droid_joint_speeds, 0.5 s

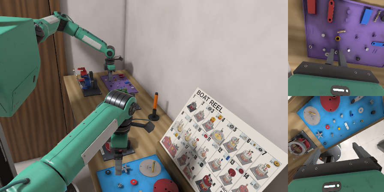R joints 69 54 -69 115 -100 98 -121, 518 -256 998, 0 0 -100, 0 -100 0, 110. L joints 48 89 -79 88 91 -60 20, 413 680 830, -1 0 -100, 36 -93 0, 15. Torso joints 682. Base. Camera 530 -764 1536, 9 86 -50, 100 -6 8

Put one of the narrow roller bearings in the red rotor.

[0.00, 0.00, 0.00, 0.00, 0.00, 0.00, 0.00, 0.00, 0.00, 0.00, 0.00, 0.00, 0.00, 0.00, 0.00, 1.00, 0.000, 0.000, 0.000, 0.000]
